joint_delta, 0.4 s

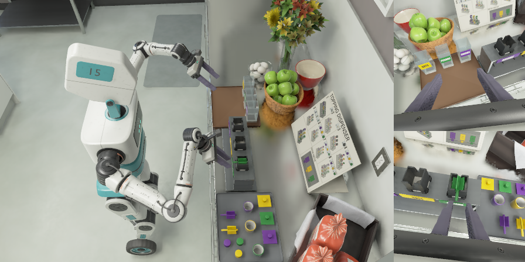R joints 78 33 -62 114 53 -103 67, 540 -128 1081, 58 0 -81, 0 -100 0, 30. L joints 62 81 -38 124 78 -72 30, 506 331 1143, 70 -16 -70, -22 -98 0, 85. Torso joints 397. Base. Camera 434 -870 2283, -2 61 -79, 100 -2 -4

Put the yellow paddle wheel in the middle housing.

R450662536606538546467500 L500500500500500499500500 B500500500
